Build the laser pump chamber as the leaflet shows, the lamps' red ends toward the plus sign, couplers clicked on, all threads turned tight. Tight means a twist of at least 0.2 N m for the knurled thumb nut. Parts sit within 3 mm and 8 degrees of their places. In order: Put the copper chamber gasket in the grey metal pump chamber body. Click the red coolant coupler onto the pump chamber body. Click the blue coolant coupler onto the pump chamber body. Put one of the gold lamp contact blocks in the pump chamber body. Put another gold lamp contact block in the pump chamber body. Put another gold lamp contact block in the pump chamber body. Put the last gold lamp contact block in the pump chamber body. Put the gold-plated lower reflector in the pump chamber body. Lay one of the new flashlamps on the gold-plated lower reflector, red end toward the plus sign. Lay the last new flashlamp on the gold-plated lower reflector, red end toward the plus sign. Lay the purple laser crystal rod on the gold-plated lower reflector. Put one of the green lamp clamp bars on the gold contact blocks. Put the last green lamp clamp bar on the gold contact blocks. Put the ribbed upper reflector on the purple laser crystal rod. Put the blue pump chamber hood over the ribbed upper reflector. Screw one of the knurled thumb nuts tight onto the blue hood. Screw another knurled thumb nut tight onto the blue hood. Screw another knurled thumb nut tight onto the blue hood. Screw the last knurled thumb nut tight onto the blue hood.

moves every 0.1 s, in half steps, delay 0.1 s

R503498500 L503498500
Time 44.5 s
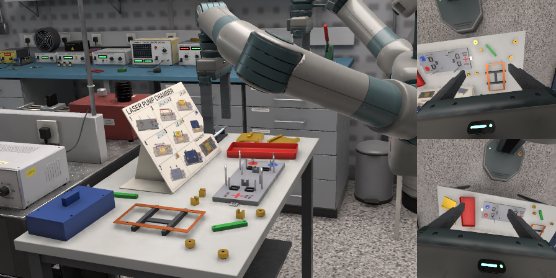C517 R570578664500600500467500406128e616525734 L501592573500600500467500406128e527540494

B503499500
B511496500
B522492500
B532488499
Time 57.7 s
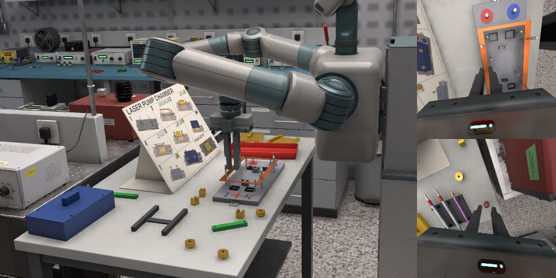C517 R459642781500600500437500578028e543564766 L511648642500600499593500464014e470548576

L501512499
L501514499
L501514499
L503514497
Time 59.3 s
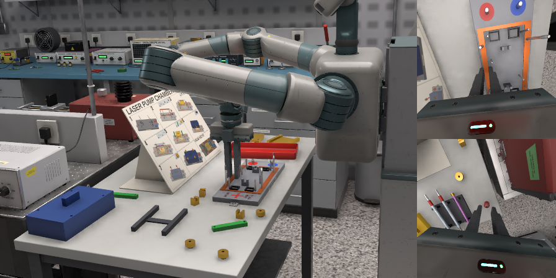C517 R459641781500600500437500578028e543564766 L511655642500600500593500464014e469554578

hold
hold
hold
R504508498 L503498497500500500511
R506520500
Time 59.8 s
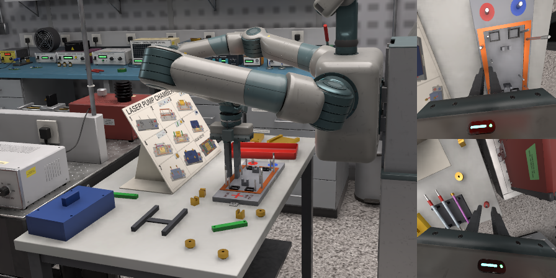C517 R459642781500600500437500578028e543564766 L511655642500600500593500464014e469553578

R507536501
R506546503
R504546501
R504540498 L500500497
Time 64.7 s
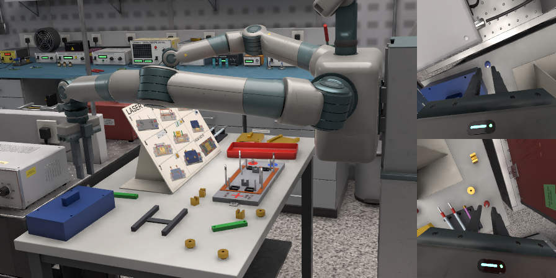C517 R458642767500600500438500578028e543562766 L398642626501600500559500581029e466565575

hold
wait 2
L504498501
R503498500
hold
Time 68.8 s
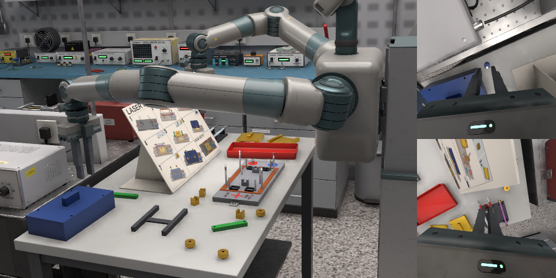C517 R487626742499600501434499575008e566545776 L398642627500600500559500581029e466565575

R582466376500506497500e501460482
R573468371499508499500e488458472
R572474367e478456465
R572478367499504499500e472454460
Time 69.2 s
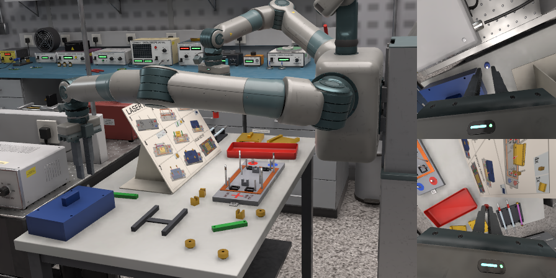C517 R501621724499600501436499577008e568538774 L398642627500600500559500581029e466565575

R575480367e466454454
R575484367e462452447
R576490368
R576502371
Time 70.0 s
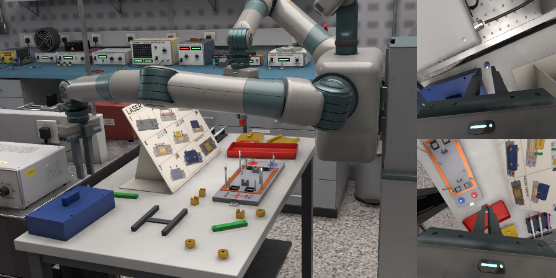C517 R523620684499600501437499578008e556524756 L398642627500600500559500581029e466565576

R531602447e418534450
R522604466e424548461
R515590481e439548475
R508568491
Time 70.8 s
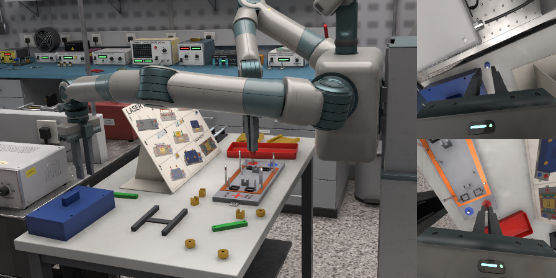C517 R529644673500600500437500578008e537532744 L398642627500600500559500581029e466565575

hold
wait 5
R501502501 L503496500
R500506500
R500510500
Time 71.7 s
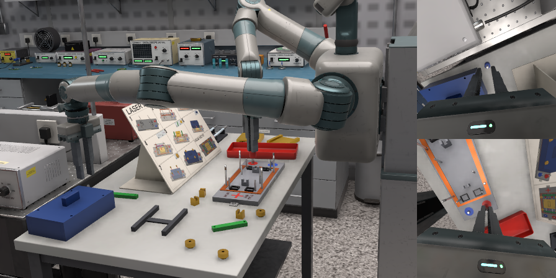C517 R529644673500600500437500578008e537532744 L398642627500600500559500581029e466565575

R500512500
R500512500
R501512499
R503512500
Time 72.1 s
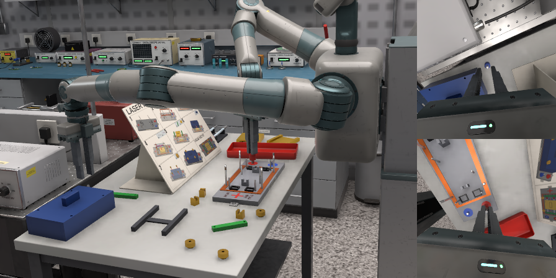C517 R529646673500600500437500578008e536534744 L398642627500600500559500581029e466565576

R503512500
R501514501
R501514501
R501514501
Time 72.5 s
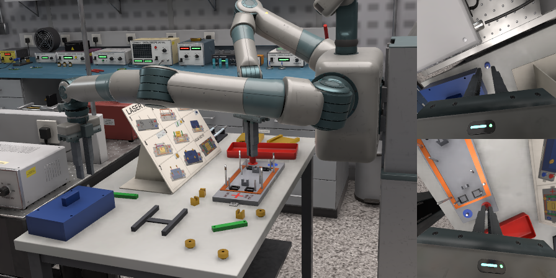C517 R529648673500600500437500578008e535535744 L398642627500600500559500581029e466565576

R503512500
R503516500
R503520500
R503524500
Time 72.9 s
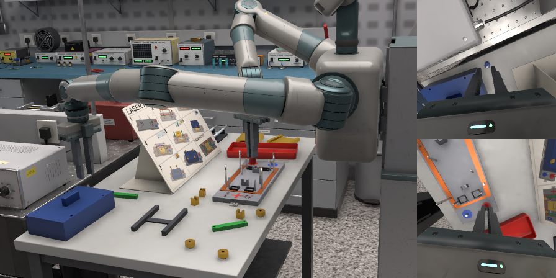C517 R529649673499600500437499578008e534536744 L398642627500600500559500581029e466565576

R501528501
R501534501
R501538501
R501500501500500500500 L501500501
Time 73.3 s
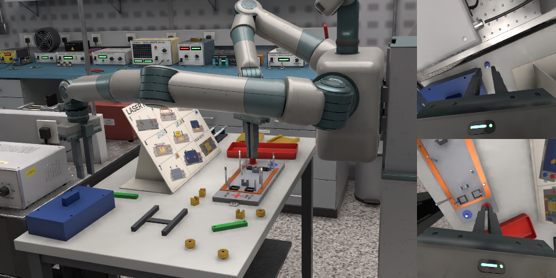C517 R529650673499600500437499578008e534537744 L398642627500600500559500581029e466565576

hold
hold
hold
hold
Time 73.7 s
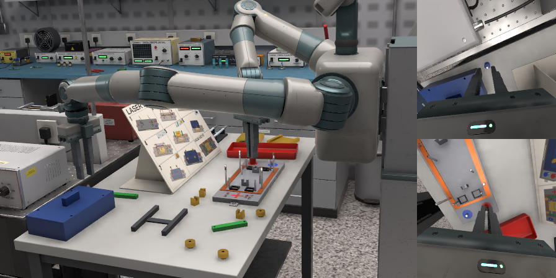C517 R529650673500600500437500578008e534537744 L398642627500600500559500581029e466565576

hold
R501498501500500500500
hold
R501496501
R501494501
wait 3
R503498500
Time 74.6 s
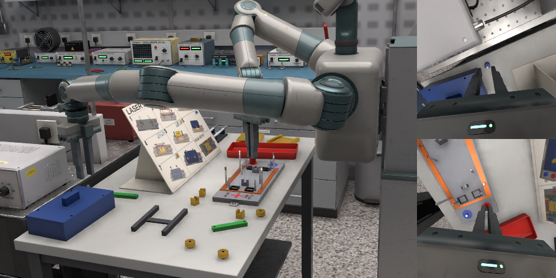C517 R529650673500600500437500578008e534537745 L398642627500600500559500581029e466565575

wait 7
R503498500500500500512 L506508500
L507520501
L507534501
L506544503
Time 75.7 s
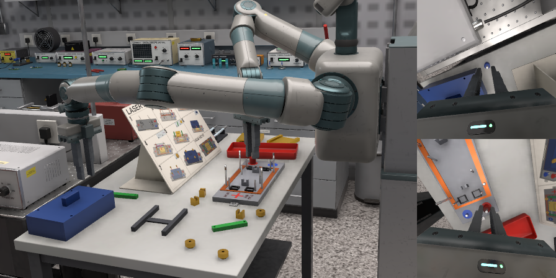C517 R529649673500600500437500578020e534537744 L398643627500600500559500581029e466565575

L504544501
L504540501
L504528501
L504520498
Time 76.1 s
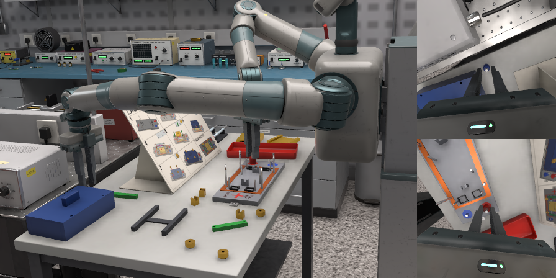C517 R529649673500600500437500578020e534537744 L398650627500600500559500581029e465569575

hold
L503504500
hold
hold
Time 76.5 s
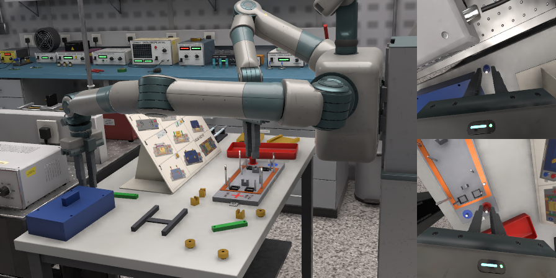C517 R529649673500600500437500578020e534537744 L398653627500600500559500581029e465571575

hold
hold
L503496500499500501472
hold
hold
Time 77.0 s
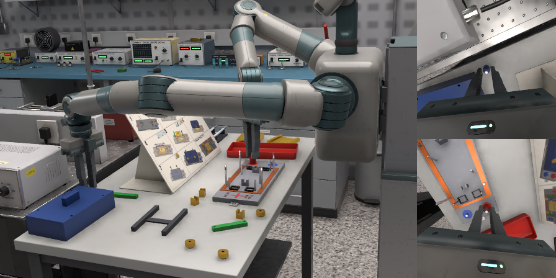C517 R529649673500600500437500578020e534537744 L398653627500600500559500581011e465571575

hold
R501490501 L503488500
R501472501 L504472498
R500456503 L506446500
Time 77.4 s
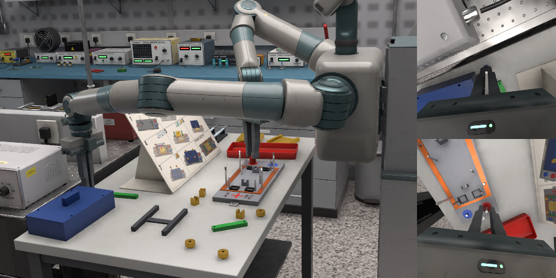C517 R529649673500600500437500578020e534537745 L398653627500600500559501581008e465570575

R499448504 L510418498
R489446514 L518394495
R477448533 L530376492
R459450555500498500512e555490552 L545374488
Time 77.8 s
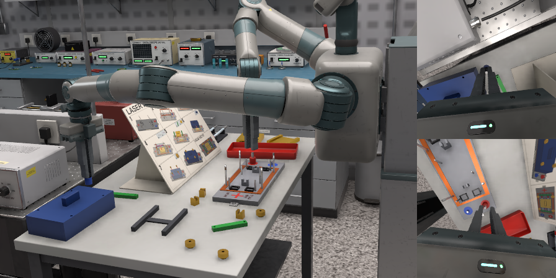C517 R528641674500600500437500578020e538533747 L400640627499600500559501581008e466564574

R441454576e561500564 L563380483
R429460592500494500500e561514569 L583398477500498497500
R423468601500490500500e555524567 L601420472e529434420
R422474605500486500500 L617444467500496497500
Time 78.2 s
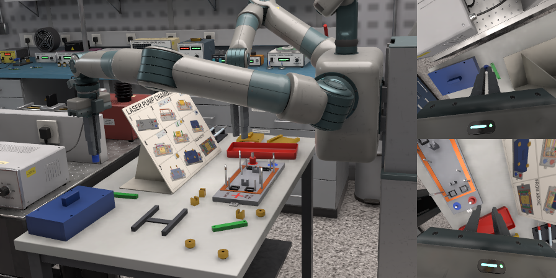C517 R518634686500600499435500576032e548532756 L409622624499600500558501581008e469552565

R425478608501486499500 L631466467
R430480602503488500500 L641482468
R439484593 L647492477
R451492575501494501500 L648498489e530476437
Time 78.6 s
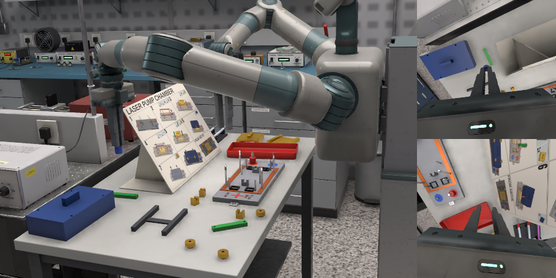C517 R506631703501600499430501572032e555536765 L429616619499600500557501582008e475543549

R466502553 L650504502e524476457
R480508533 L649508515
L646512526500502497500
L642514539
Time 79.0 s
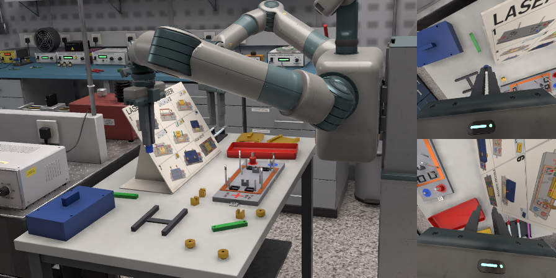C517 R500631711501600500429501570032e558540769 L452617620499600500557501582008e480539540

L640516548500504497500
L637516556e497474552
L636516560501504499500e497470567
L635516565
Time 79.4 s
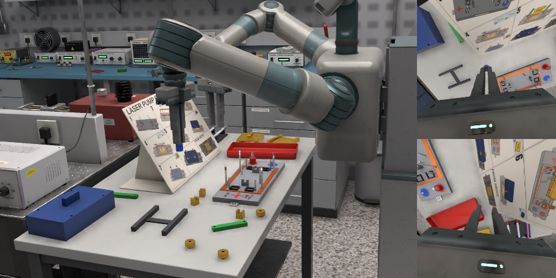C517 R500631712500600500429500570032e558540769 L474619627499600499559501581008e480535543

L635516565501504499500
L633514566
L633512566
L632510568e509464619
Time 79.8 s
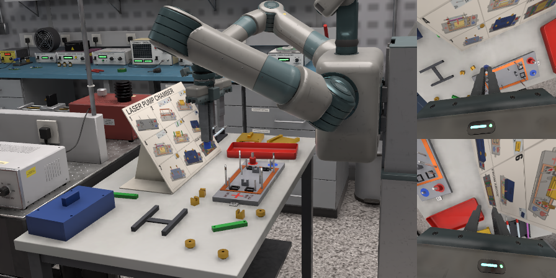C517 R500631712500600500429500570032e558540769 L495622638499600500560501580008e480530556

L632510568
L630508569
L630510569
L629514568500498500500
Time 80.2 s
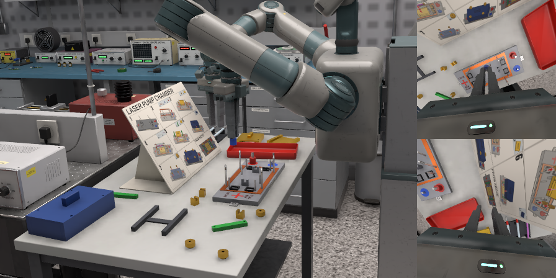C517 R500631712500600500429500570032e558540769 L515623649499600499560501580008e482523576

L626522568
L620534565e546490643
L608550558e544504636
L589564546e537518621
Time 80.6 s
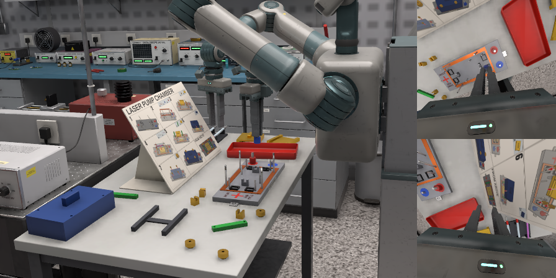C517 R500631712500600500429500570032e558540769 L534627660499600499560502580008e489519600

L566578532501498499500e525530604
L543578522e513536582
L526568511e503536558
L513548504501500499500e499528535
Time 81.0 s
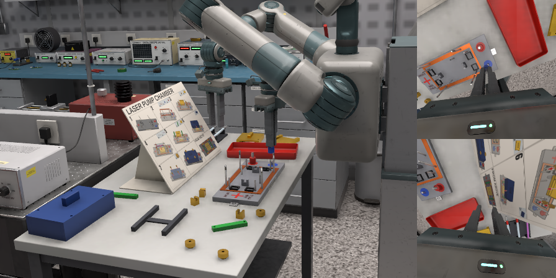C517 R500631712500600500429500570032e558540769 L545639666499600499559501581008e495522618

hold
L503510497
hold
hold
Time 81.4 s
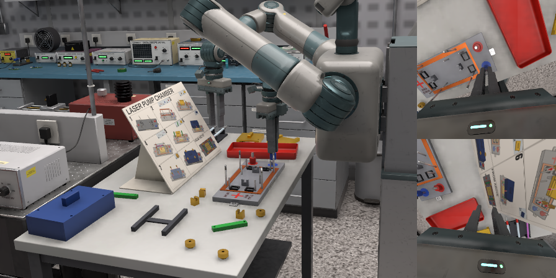C517 R500631712500600500429500570032e558540769 L546644667500600499559501581008e495525623

hold
hold
hold
R500498494 L500500497
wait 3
L500498497
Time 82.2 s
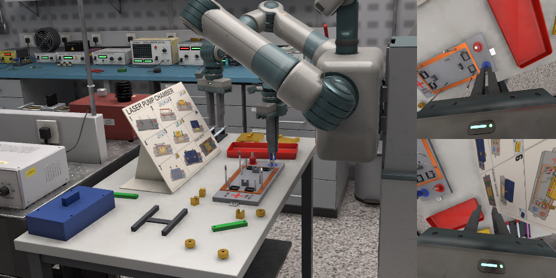C517 R499631711500600500429500570032e557540769 L546644667500600499559501581008e495525623

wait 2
L500502497
L500506497
L501510499501500499500
L501512499
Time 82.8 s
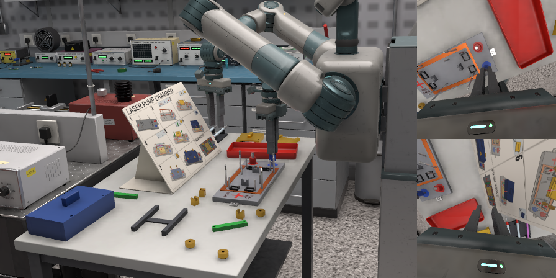C517 R499631711500600500429500570032e557540769 L545645666500600499559501581008e495526623

L501514499
L503514497
L503514497
L501514496
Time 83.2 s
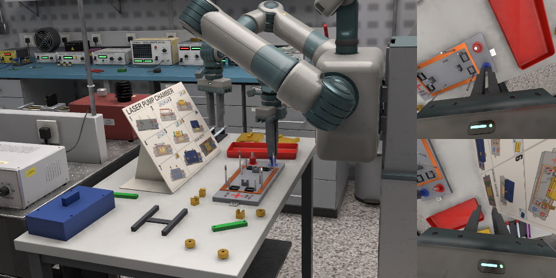C517 R499631711500600500429500570032e557540769 L545647667500600500559500581008e494527624

L500514497
L500514497
L500514497
L500518497
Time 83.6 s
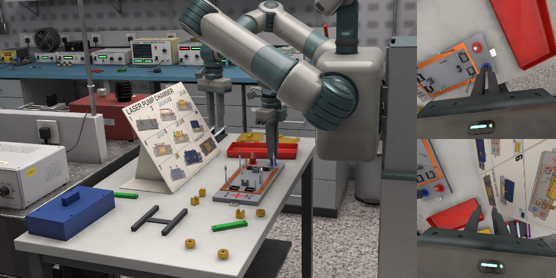C517 R500631711500600500429500570032e557540769 L545649667500600500559500581008e494529625

L500522497
L500526497
L501530496
L501536496
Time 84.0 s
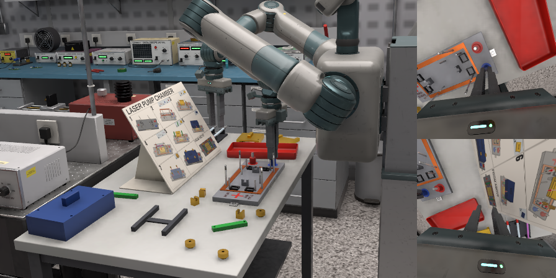C517 R500631711500600500429500570032e557540769 L545649667500600500559500581008e494529625

hold
L500500500500500500500
L500500497
hold
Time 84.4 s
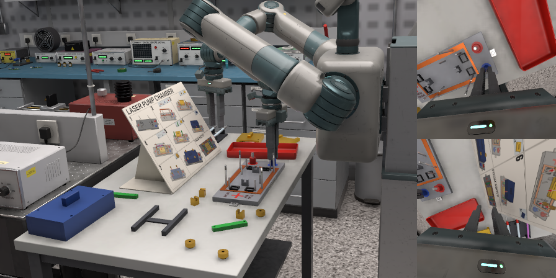C517 R500632711500600500429500570032e557540769 L545650667500600500559500581009e494529625

hold
hold
hold
hold
hold
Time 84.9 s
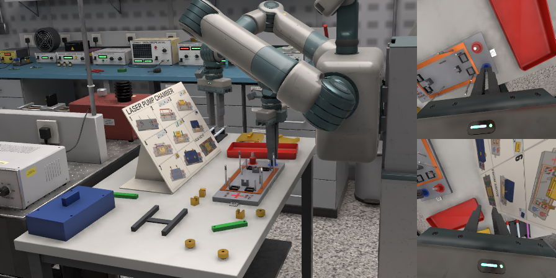C517 R499631711500600500429500570032e557540769 L545650667500600500559500581009e494529625

L500498497
L500496497
L500494497
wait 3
L501494499500500500512
L501496499
hold
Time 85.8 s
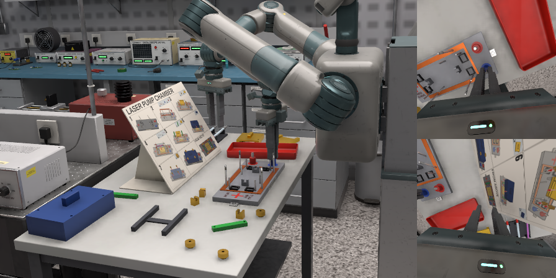C517 R499631711500600500429500570032e557540769 L545649667500600500559500581021e494529625

L503494497
R501500499 L503484497
L501468499
L500454497500502500500
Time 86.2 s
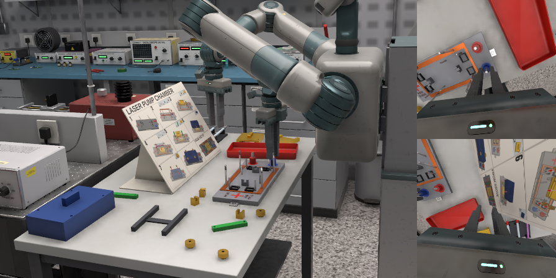C517 R499631711500600500429500570032e557540769 L545648667500600500559500581021e494529625

L497446500500504500500
L489444500500512500500
L480444500500520500512
L470450494500530500500
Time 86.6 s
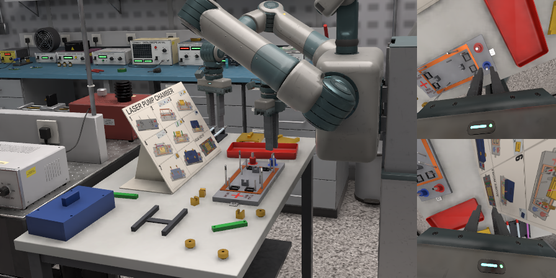C517 R500631711500600500429500570032e557540769 L544640667500600500562500579021e494525620

L464456485500538500500
L461464474500542500500
L461470471500542500500
L463476475500536500500
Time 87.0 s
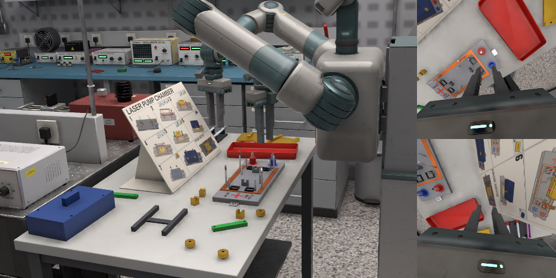C517 R499631711500600500429500570032e557540769 L539633665500600500576500564033e489524611

L464482482499530501500
L473492491499520501500e485508475
L483504495499512501500e490508490
L491508497500506500500
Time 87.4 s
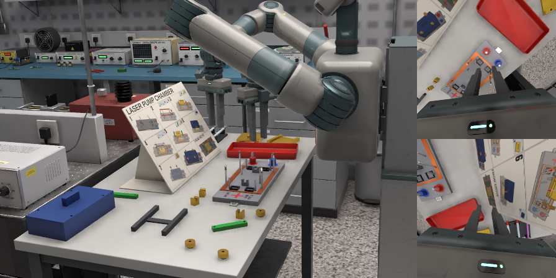C517 R499631711500600500429500570032e557540769 L533631663500600500586500552033e485526604

hold
hold
hold
hold
R501496496 L503496497
